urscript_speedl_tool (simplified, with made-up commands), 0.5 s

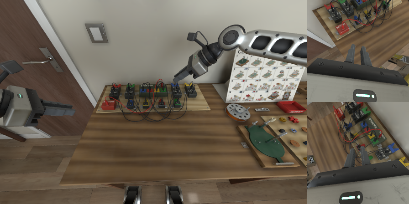R 103 254 381, -61 77 20, 31 0 95, 18. L -280 263 212, 44 76 47, 73 0 -68, 18. Base. Head 0 47. Camera 465, 0 73 68, 100 0 0

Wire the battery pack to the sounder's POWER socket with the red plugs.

halt
